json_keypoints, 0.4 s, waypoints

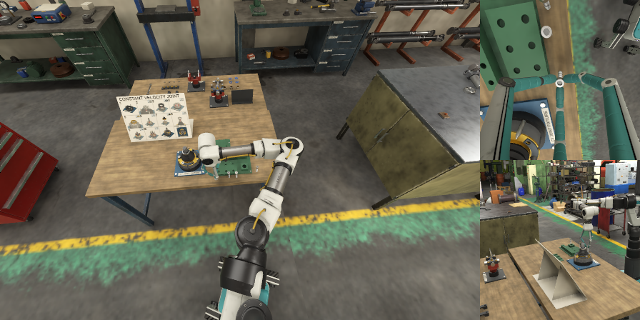R 316 -541 59, 0 0 -100, 32 95 0, 13, tips 0 -13 198, 11 6 198, -11 6 198. Base. Head -76 56. Camera 47 -80 986, 14 -54 -83, -97 -24 0
{"arm": {"points": [316.7, -541.7, 179.2, 311.0, -557.0, 59.1, 321.8, -525.4, 59.2], "thumb": [0.0, -13.5, 198.3], "index": [11.2, 6.5, 198.1], "middle": [-11.2, 6.4, 198.1]}, "base": [0.0, 0.0, 0.000], "head": [-1.325, 0.977]}

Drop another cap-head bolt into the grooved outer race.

{"arm": {"points": [316.7, -541.7, 179.4, 311.9, -554.7, 59.3, 321.0, -527.8, 59.4], "thumb": [0.0, 5.5, 191.3], "index": [-11.8, -6.5, 188.1], "middle": [11.8, -6.6, 188.1]}, "base": [0.0, 0.1, 0.000]}
